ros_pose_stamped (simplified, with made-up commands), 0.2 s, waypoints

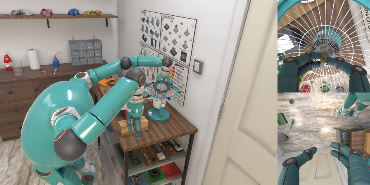R 361 -362 331, 1 0 -100, -17 99 -1, 36, tips 0 -27 145, 12 26 147, -12 26 146. L 611 246 199, -11 3 -99, 98 -19 -12, 8, tips 0 14 129, 12 -11 131, -12 -10 130. Base. Camera 287 -989 821, 12 89 -44, 99 -12 3
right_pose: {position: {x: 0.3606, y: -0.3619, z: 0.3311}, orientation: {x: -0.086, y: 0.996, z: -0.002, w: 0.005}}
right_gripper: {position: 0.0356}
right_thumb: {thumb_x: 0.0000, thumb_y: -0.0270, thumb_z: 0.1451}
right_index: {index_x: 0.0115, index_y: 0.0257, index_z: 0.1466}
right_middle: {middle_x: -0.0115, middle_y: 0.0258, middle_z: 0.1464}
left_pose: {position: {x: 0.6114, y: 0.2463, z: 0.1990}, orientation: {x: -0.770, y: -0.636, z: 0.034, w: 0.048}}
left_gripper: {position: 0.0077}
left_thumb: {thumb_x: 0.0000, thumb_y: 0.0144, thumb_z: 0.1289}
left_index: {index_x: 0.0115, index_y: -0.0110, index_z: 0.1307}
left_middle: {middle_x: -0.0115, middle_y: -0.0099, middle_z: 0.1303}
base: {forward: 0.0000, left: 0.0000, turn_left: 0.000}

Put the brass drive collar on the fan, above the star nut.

right_index: {index_x: 0.0115, index_y: 0.0254, index_z: 0.1459}
right_middle: {middle_x: -0.0115, middle_y: 0.0255, middle_z: 0.1463}
left_pose: {position: {x: 0.6114, y: 0.2463, z: 0.1939}, orientation: {x: -0.770, y: -0.636, z: 0.034, w: 0.048}}
left_gripper: {position: 0.0000}
left_thumb: {thumb_x: 0.0000, thumb_y: 0.0117, thumb_z: 0.1278}
left_index: {index_x: 0.0115, index_y: -0.0077, index_z: 0.1290}
left_middle: {middle_x: -0.0115, middle_y: -0.0079, middle_z: 0.1292}
base: {forward: -0.0001, left: 0.0000, turn_left: 0.000}
